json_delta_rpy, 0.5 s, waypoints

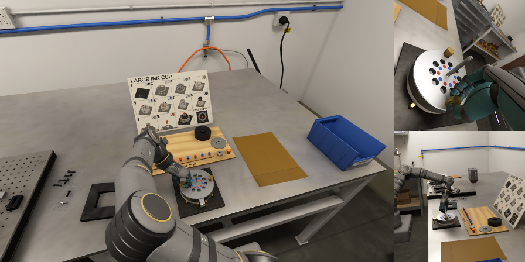R 415 83 71, 1 0 -100, -61 -79 0, 11, tips 12 27 104, 21 50 105, 5 51 105. Base. Camera 22 137 660, 73 -21 -65, -27 -96 0

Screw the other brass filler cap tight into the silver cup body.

{"arm": {"position": {"x": -0.3, "y": -0.1, "z": 0.6}, "rotation": {"roll": 0.0, "pitch": 0.5, "yaw": -17.8}, "grip": 0.21, "thumb": {"thumb_x": 0.5, "thumb_y": -3.5, "thumb_z": 0.2}, "index": {"index_x": 0.0, "index_y": 3.5, "index_z": 0.2}, "middle": {"middle_x": -0.4, "middle_y": 3.2, "middle_z": 0.3}}}
